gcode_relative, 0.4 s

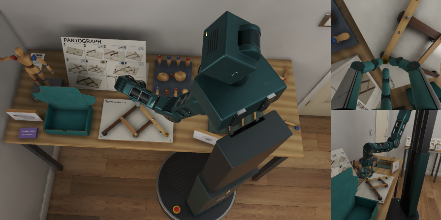R 434 156 873, -2 8 -100, -14 99 8, 20, tips 0 -18 153, 16 9 152, -16 9 152. Base. Camera -245 355 2328, 36 -19 -92, -48 -88 0

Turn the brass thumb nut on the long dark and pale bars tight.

G91 G1 X1.9 Y-1.3 Z-1.7 A16.6 B2.8 C22.3 S5.1
M100 (thumb) 0.0 6.5 0.1
M100 (index) -3.7 -2.1 0.1
M100 (middle) 3.6 -2.1 0.1
